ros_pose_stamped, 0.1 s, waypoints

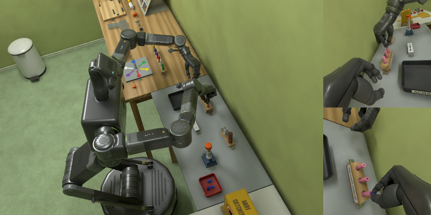R 526 170 82, 19 -15 -97, 58 82 -1, 0, tips 15 36 125, 17 50 125, 6 43 71, -10 40 64, -21 39 58. L 452 368 78, -11 -41 -91, -72 66 -22, 20, tips 15 -30 124, 24 -65 126, 6 -64 125, -10 -40 66, -21 -39 60. Base. Camera 416 -1013 1466, -8 64 -76, 99 -3 -14
right_pose: {position: {x: 0.5258, y: 0.1699, z: 0.0819}, orientation: {x: 0.300, y: 0.946, z: -0.042, w: 0.112}}
right_gripper: {position: 0.0000}
right_thumb: {thumb_x: 0.0146, thumb_y: 0.0359, thumb_z: 0.1249}
right_index: {index_x: 0.0167, index_y: 0.0505, index_z: 0.1253}
right_middle: {middle_x: 0.0062, middle_y: 0.0435, middle_z: 0.0714}
right_ring: {ring_x: -0.0098, ring_y: 0.0399, ring_z: 0.0642}
right_little: {little_x: -0.0210, little_y: 0.0394, little_z: 0.0579}
left_pose: {position: {x: 0.4519, y: 0.3676, z: 0.0777}, orientation: {x: 0.372, y: -0.903, z: 0.173, w: 0.130}}
left_gripper: {position: 0.0197}
left_thumb: {thumb_x: 0.0147, thumb_y: -0.0297, thumb_z: 0.1239}
left_index: {index_x: 0.0236, index_y: -0.0647, index_z: 0.1256}
left_middle: {middle_x: 0.0059, middle_y: -0.0643, middle_z: 0.1252}
left_ring: {ring_x: -0.0097, ring_y: -0.0403, ring_z: 0.0661}
left_little: {little_x: -0.0210, little_y: -0.0387, little_z: 0.0599}
base: {forward: 0.0000, left: 0.0000, turn_left: 0.000}

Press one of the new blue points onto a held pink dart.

right_thumb: {thumb_x: 0.0145, thumb_y: 0.0321, thumb_z: 0.1250}
right_index: {index_x: 0.0156, index_y: 0.0546, index_z: 0.1265}
right_middle: {middle_x: 0.0062, middle_y: 0.0434, middle_z: 0.0722}
right_ring: {ring_x: -0.0099, ring_y: 0.0400, ring_z: 0.0640}
right_little: {little_x: -0.0206, little_y: 0.0394, little_z: 0.0578}
left_pose: {position: {x: 0.4518, y: 0.3676, z: 0.0777}, orientation: {x: 0.372, y: -0.903, z: 0.173, w: 0.130}}
left_gripper: {position: 0.0202}
left_thumb: {thumb_x: 0.0143, thumb_y: -0.0295, thumb_z: 0.1240}
left_index: {index_x: 0.0236, index_y: -0.0644, index_z: 0.1247}
left_middle: {middle_x: 0.0059, middle_y: -0.0642, middle_z: 0.1252}
left_ring: {ring_x: -0.0097, ring_y: -0.0404, ring_z: 0.0661}
left_little: {little_x: -0.0207, little_y: -0.0387, little_z: 0.0599}
base: {forward: -0.0001, left: 0.0000, turn_left: 0.000}
